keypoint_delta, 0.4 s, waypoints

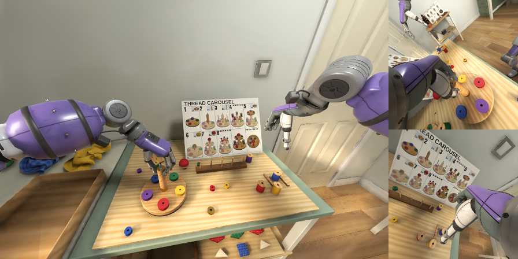R 279 231 378, 0 100 0, 2 0 100, 96, tips 15 -12 123, 21 106 124, 4 106 125, -13 107 122. L -112 329 317, 0 100 0, -100 0 2, 19, tips 15 -29 124, 23 -62 125, 5 -64 126, -10 -43 56. Base. Head -8 29. Camera 462, 0 48 88, 100 0 0

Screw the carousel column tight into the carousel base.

R501500501499500499497500499t500500500 L498501502525499517477499480t499480493i498511496m501511495r500500500 B500500500
